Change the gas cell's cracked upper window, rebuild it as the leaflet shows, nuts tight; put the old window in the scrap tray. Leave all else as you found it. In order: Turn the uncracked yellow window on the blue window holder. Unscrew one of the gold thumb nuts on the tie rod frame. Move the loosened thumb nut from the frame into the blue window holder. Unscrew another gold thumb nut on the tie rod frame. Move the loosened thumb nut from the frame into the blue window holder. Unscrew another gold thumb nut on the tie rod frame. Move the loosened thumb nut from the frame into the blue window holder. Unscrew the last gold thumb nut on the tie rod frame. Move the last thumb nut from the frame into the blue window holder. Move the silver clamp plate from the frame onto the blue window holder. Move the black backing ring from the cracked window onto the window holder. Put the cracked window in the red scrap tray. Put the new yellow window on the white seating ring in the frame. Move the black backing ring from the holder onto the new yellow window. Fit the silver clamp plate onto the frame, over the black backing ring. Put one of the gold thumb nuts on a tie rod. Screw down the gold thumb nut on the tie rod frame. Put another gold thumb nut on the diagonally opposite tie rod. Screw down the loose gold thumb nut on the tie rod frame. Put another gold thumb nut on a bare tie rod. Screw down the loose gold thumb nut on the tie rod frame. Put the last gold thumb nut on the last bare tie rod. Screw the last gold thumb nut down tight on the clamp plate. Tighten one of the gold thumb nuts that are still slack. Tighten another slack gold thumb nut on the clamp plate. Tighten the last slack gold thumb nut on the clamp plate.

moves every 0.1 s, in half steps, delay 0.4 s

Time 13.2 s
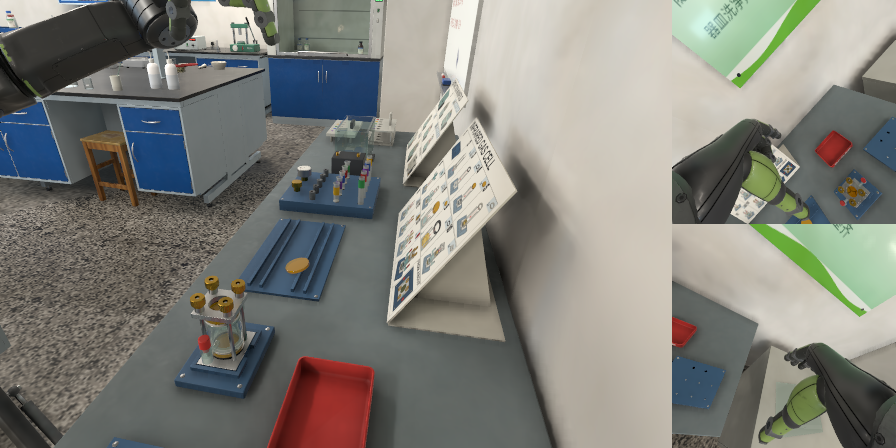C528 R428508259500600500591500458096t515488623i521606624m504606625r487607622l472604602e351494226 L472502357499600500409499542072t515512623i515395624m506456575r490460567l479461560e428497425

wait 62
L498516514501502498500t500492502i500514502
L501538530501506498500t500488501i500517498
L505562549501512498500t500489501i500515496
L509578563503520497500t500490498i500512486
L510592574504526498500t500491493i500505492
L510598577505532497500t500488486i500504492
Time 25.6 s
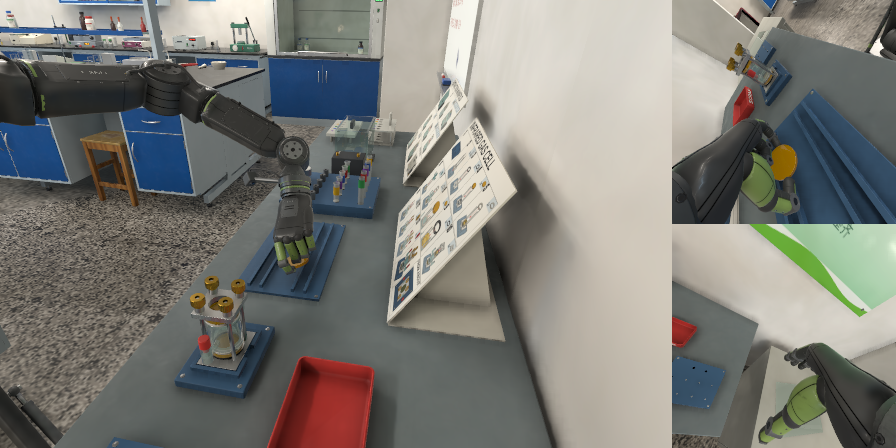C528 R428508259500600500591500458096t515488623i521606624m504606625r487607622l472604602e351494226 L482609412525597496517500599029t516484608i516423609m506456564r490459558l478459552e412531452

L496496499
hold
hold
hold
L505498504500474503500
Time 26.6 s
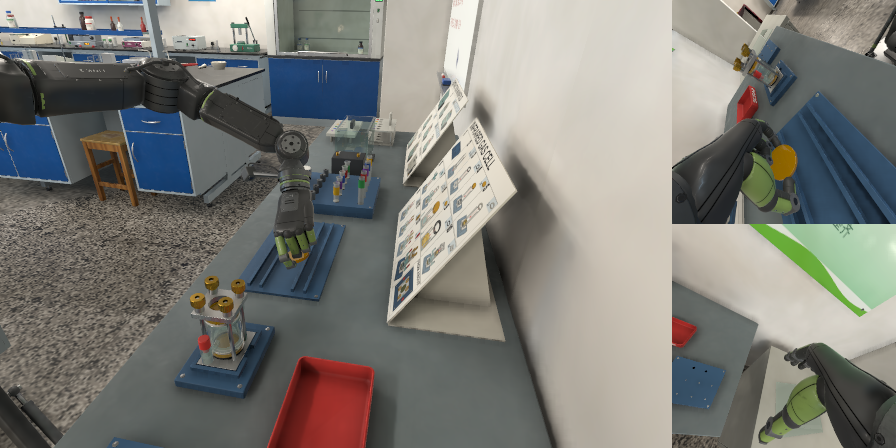C528 R428508259500600500591500458096t515488623i521606624m504606625r487607622l472604602e351494226 L483607413523597499503500600030t516484608i516423609m506455564r490459558l478459552e409530454

L509498505493438508500
L508500507492440506500
L506500505492440506500
L505502504492440506500
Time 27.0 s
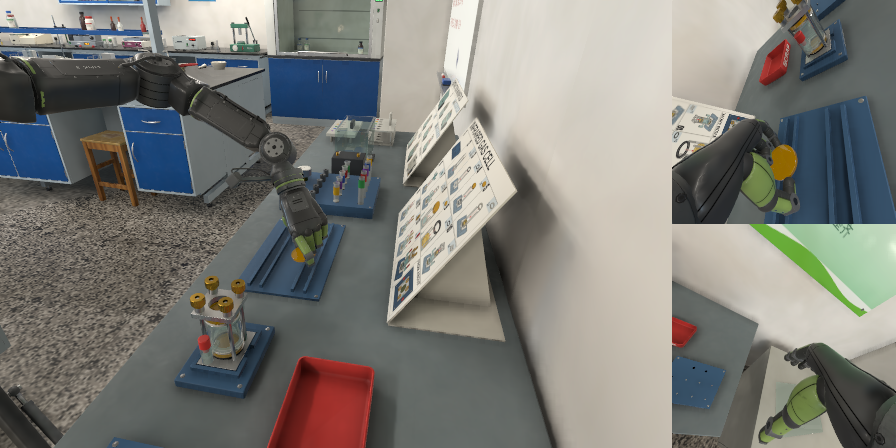C528 R428508259500600500591500458096t515488623i521606624m504606625r487607622l472604602e351494226 L485607416512599506448501585030t516484608i516423609m506455564r490459558l478459552e405528457

L503504503490440505500
L502506504492444503500
L502508501493458502500t501497500r499499499
L502510501496474502500i500502499
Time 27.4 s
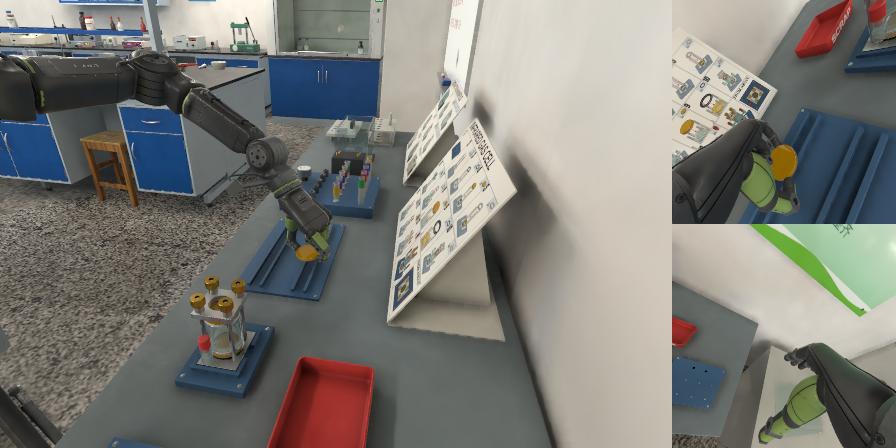C528 R428508259500600500591500458096t515488623i521606624m504606625r487607622l472604602e351494226 L487608417504600505416501554030t516484608i516423609m506455564r490459558l478459552e404528458

L500512500497486500500t500499500i500501500r500499500
L497510500t499501501i500499502r501501500
Lt499503504i500497505
hold
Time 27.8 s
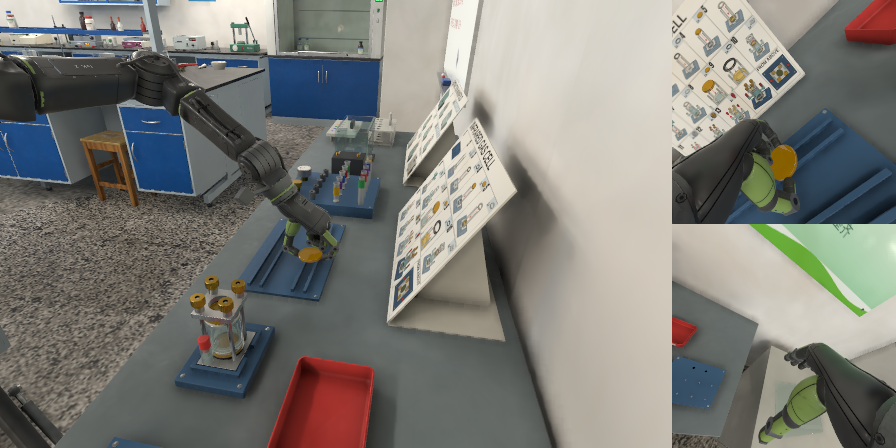C528 R428508259500600500591500458096t515488623i521606624m504606625r487607622l472604602e351494226 L488610418501600499402501521030t516484608i516423609m506455564r490458557l478459552e405528457

hold
L497500500t499501501m500500502r500500502l500500501
Li499500500
L497498500t499502501
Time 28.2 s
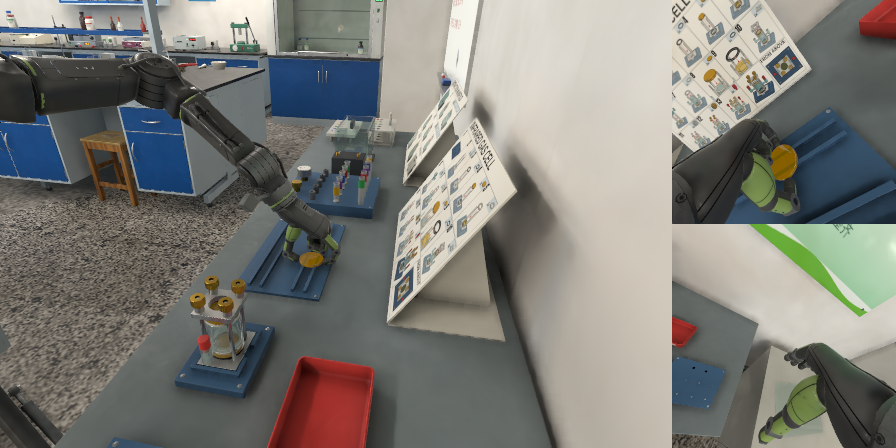C528 R428508259500600500591500458096t515488623i521606624m504606625r487607622l472604602e351494226 L488612418501600499402501517032t516485609i516421611m506455564r491459557l478459552e405529457

L497496500i499499500
L497484500t500502501
L497470500
L498460499501500498500m500501503r499500502l500500502
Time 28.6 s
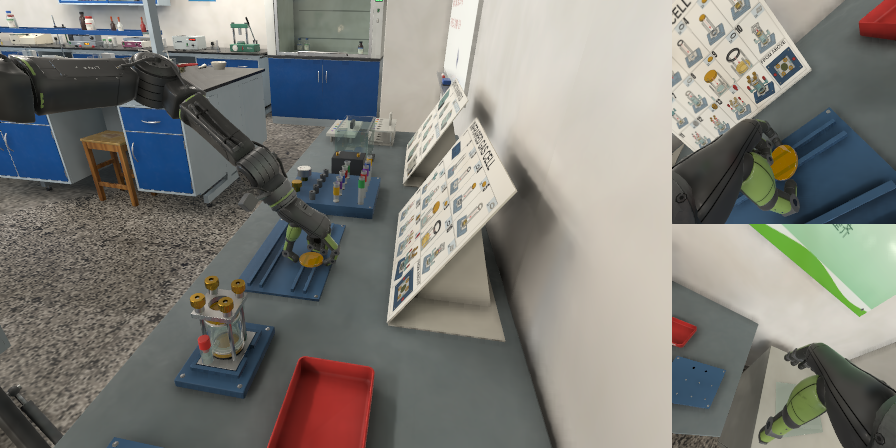C528 R428508259500600500591500458096t515488623i521606624m504606625r487607622l472604602e351494226 L488612418501600499402501517034t515486612i515420613m506455566r491459559l478459553e405529457

L498458499m500501505l500500503
L496472499i500499500m500500506l501502505
Lm500500505r500500502l501502503
Lr500500502l501501503
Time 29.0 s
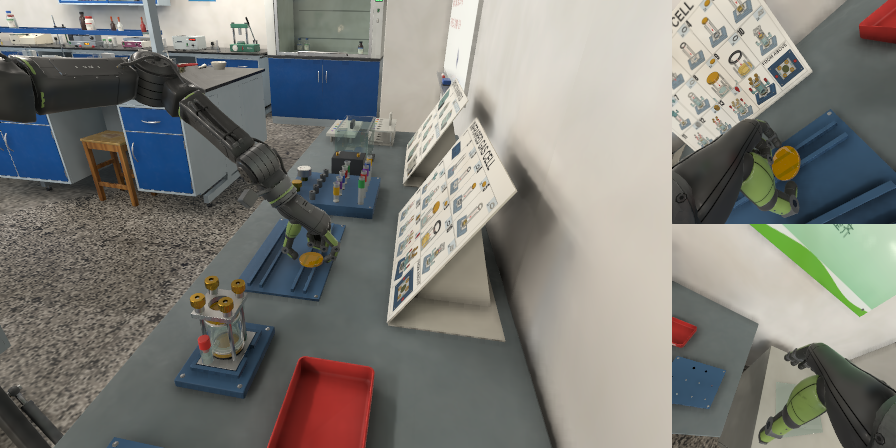C528 R428508259500600500591500458096t515488623i521606624m504606625r487607622l472604602e351494226 L488609418501600499402501517036t515488613i515419613m506455566r491459559l478459553e404528458

Lr500500502
Lm500500501r500500502
Lt501502502i501497504m500500504
Lt501508507i503490509m499497520
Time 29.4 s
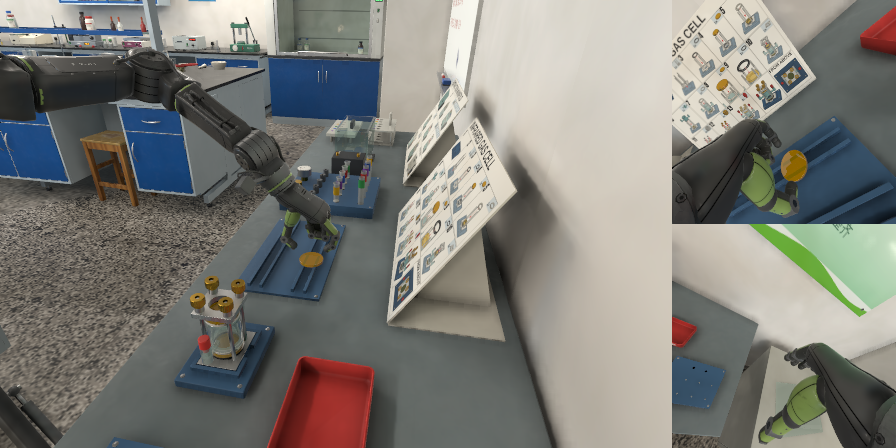C528 R428508259500600500591500458096t515488623i521606624m504606625r487607622l472604602e351494226 L488604418501600499402501517036t515488613i515418613m506456573r490459562l479461558e403527459

Lt501516510i503482510m499475542
Lt497520508i505481506m500451545r500501501
Lt500515503i506490503m501443529
Lt500507500i503496500m501466509r500501501
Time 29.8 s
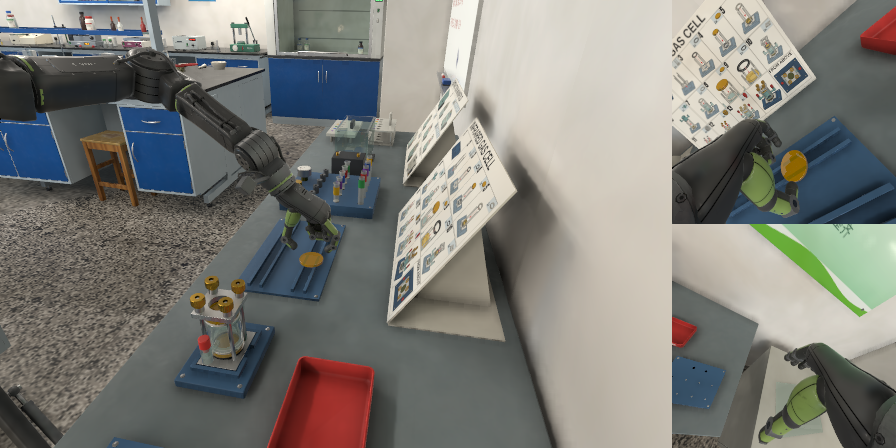C528 R428508259500600500591500458096t515488623i521606624m504606625r487607622l472604602e351494226 L488604418501600499402501517041t516491616i516413618m506457580r490459564l479461559e403527459

Lt501503499i503499500m501481500r500500501
hold
Lt500501500
hold
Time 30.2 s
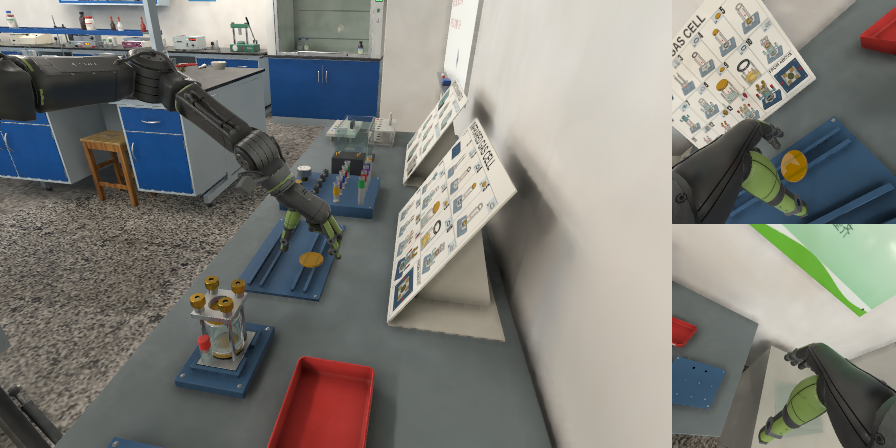C528 R428508259500600500591500458096t515488623i521606624m504606625r487607622l472604602e351494226 L488604418501600499402501517096t515511623i522396625m506401626r490460565l479461559e403527459

hold
L497476495502508501500t500491501i500504501m500505500
L494452492503518500500t500488501i500512501m500512500
L490436484503534500500t500487501i500513501m500512500
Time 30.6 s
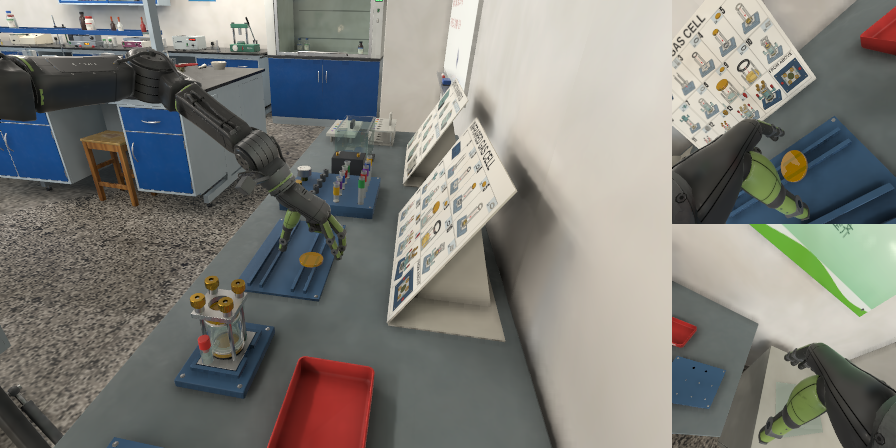C528 R428508259500600500591500458096t515488623i521606624m504606625r487607622l472604602e351494226 L488604418501600499402501517096t515512623i523394624m506394625r490460566l479461559e403527459

L486432477501550498500t500488500i500511500m500512500
L484438473501562498500t500487500i500511500m500512500
L484446470501570498500t500487500i500511500m500512500
L483450464500578497500t500487500i500511500m500512500
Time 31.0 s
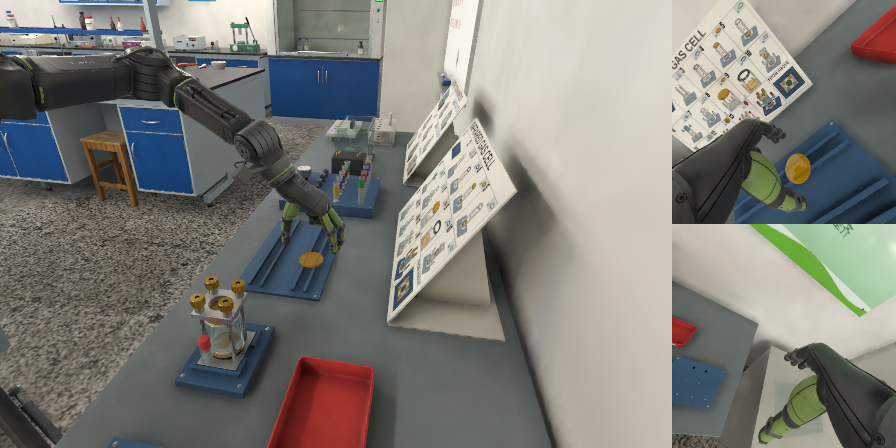C528 R428508259500600500591500458096t515488623i521606624m504606625r487607622l472604602e351494226 L487596416501600501405501531081t515501624i523405626m506404625r490460566l479461559e401526460

L482454463500586497500t500489500i500511500m500512500
L482456460500594497500t500491500i500512500m500512500
L475456455498602496500t500491500i500511500m500511500
L471458448498610496500t500498499i500502499m500502499r500500499e571502448
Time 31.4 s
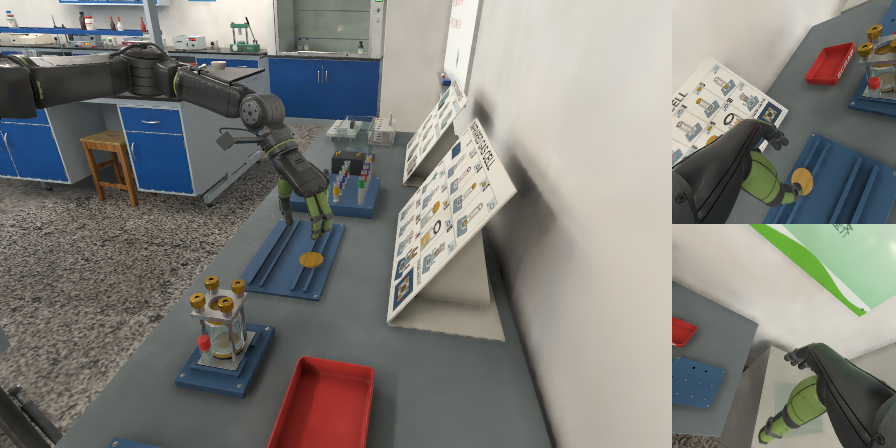C528 R428508259500600500591500458096t515488623i521606624m504606625r487607622l472604602e351494226 L484584410503600500433502574052t515485624i523419626m506419625r490460566l479461559e401525460

L467464443497616497500t500498500i500503500m500503500r500500501
L466468439497618497500t500499500i500503500r499500500
L461478438497616500500t500494499i500506499m500505499r500500498l500500498
L463484439499612502500t500499500i500501500m500501500r500500499l500500501e571496406
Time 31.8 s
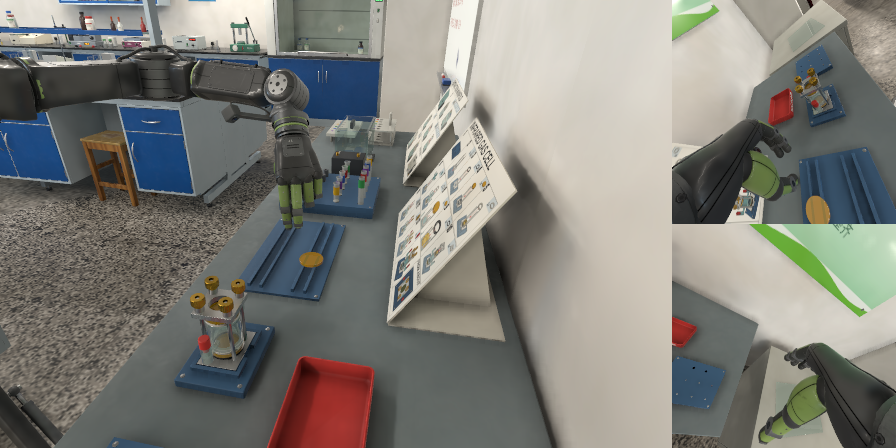C528 R428508259500600500591500458096t515488623i521606624m504606625r487607622l472604602e351494226 L480575400505600496502504600029t515475624i523431625m506431625r490460566l479461559e412526452

L466490447500598500500t500495499i500502499m500502499r500500499l500500499
L470492455500584500500t500500501i500499500m500500501r500500501l500500501
Re500500500 L471496457499576502500t500501500i500499500m500499500r500500501e535484432
Re502498501 L469498450499578502500t500502501m500499501e530454428
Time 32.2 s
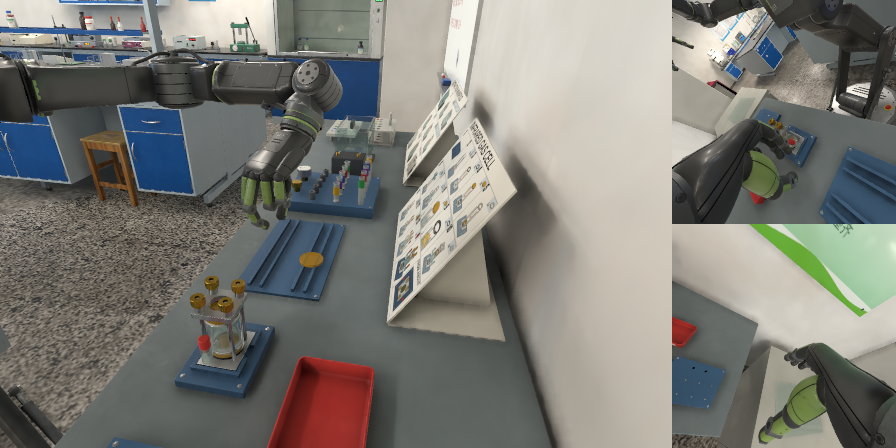C528 R428508259500600500591500458096t515488623i521606624m504606625r487607622l472604602e351494226 L473570386500599489578506562023t515472624i523435625m506434624r490460565l479461558e428526435

L466498444499582502500e527438423
L462500440500574503500e520448425
L459504438500562503500e515468431
L464516447499546502500
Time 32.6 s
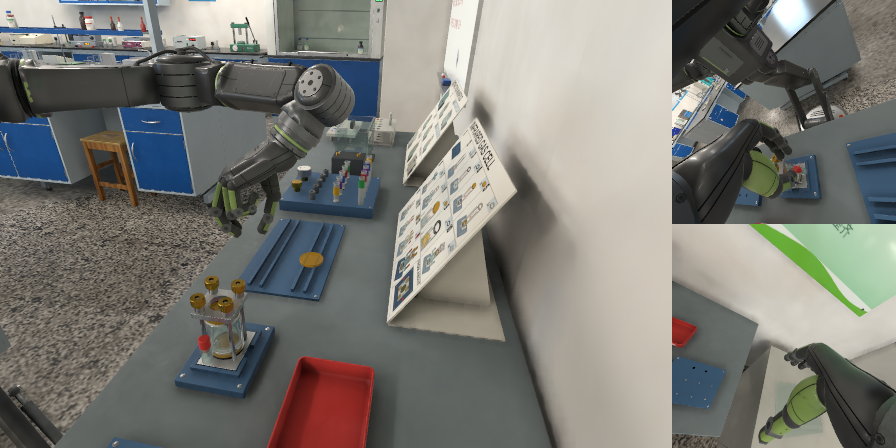C528 R428508259500600500591500458096t515488623i521606624m504606625r487607622l472604602e351493226 L467569376494599489600507506024t515473624i523434625m506433625r490460566l478461559e435521421

L475526465500528500500
L486522483500514500500
hold
hold
